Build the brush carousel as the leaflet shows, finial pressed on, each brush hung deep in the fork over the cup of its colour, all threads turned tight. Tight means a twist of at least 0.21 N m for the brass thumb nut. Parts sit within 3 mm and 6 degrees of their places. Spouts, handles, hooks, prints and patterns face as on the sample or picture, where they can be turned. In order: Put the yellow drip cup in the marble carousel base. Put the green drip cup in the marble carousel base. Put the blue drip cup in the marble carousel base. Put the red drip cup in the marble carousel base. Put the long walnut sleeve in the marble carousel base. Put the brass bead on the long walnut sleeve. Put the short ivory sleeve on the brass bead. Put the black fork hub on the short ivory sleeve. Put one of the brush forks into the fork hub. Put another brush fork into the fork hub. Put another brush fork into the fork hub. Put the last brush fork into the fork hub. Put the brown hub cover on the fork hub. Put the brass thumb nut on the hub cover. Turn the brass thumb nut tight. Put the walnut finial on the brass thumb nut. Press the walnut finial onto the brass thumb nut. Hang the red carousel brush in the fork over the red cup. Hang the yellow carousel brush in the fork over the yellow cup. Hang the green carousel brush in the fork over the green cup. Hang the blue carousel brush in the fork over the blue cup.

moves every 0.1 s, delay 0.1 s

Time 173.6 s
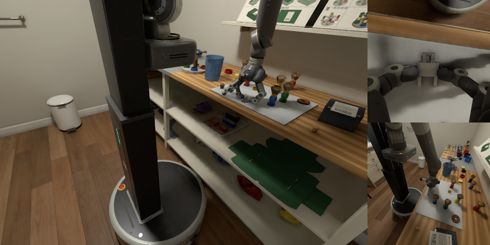C534 R583593444500600500434500575028t500472658i530614666m500523660r470613666e557435407

R500485499t500504499m500495499r500495503
R500469500m500494498r500495503
R499455501t500505498i500499501m500493497r500494503
R498447506t500506498i500497502m500491497r500493504
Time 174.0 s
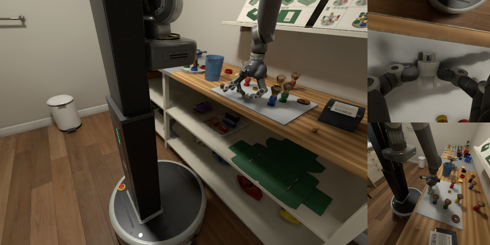C534 R583583443500600500434500575027t500472658i530614666m500524660r470607670e549427403

R495447514501498501500i500496503m500491496r500492504
R489457529502496501500i500497502r500493504
R484469543502494501500i500497502r500494503
R481480553502493502500e497496513
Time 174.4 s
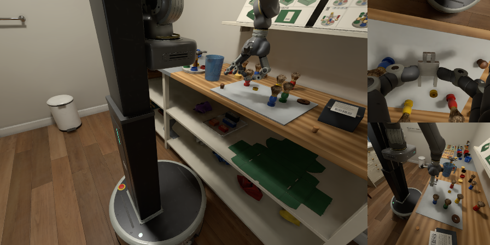C534 R580562452500600502431499572027t500473658i530610669m500524661r470598675e537417405

R480486557503492502500i500498501e505501515
R479488557504492501500i500497501
R478488558504492501500
R478489558504492501500i500495503r500499501
